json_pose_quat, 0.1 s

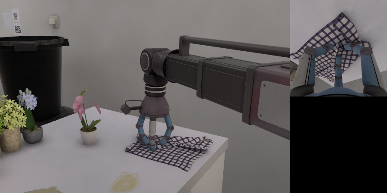R 685 196 996, -1 3 -100, 95 -31 -1, 37, tips 0 -25 147, 23 13 147, -24 14 146. Camera -77 369 1367, 94 -18 -28, -19 -98 0
{"arm": {"position": [0.685, 0.196, 0.996], "rotation": [0.013, -0.810, -0.586, -0.006], "gripper": 0.037, "thumb": [0.000, -0.025, 0.147], "index": [0.023, 0.013, 0.147], "middle": [-0.024, 0.014, 0.146]}}

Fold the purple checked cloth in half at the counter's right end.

{"arm": {"position": [0.685, 0.193, 0.996], "rotation": [0.018, -0.810, -0.586, -0.008], "gripper": 0.027, "thumb": [0.000, -0.019, 0.147], "index": [0.018, 0.010, 0.147], "middle": [-0.020, 0.012, 0.146]}}
